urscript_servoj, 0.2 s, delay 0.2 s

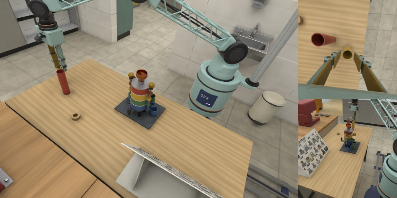R joints 54 62 50 0 68 -50, 652 -843 131, 0 0 -100, -7 -100 0, 60. Torso joints 83. Base. Camera 1132 42 774, -64 -32 -70, -54 83 11
servoj([0.9348, 1.0739, 0.8750, 0.0002, 1.1885, -0.8671])
rq_move(168)
set_torso([0.083])
set_base([0.000, 0.000, 0.0000])

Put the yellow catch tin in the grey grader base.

rq_move(207)
set_base([0.000, 0.000, 0.0001])
